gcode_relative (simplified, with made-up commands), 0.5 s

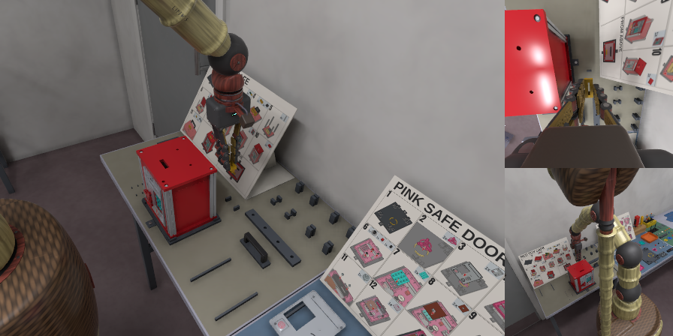R 590 14 971, 6 3 -100, 100 -1 6, 17. Base. Camera 207 -564 1514, 48 60 -63, 81 -58 7

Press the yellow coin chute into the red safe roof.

G91 G1 X-77.3 Y26.3 Z63.5 A1.7 B-3.1 C0.0 S0.0
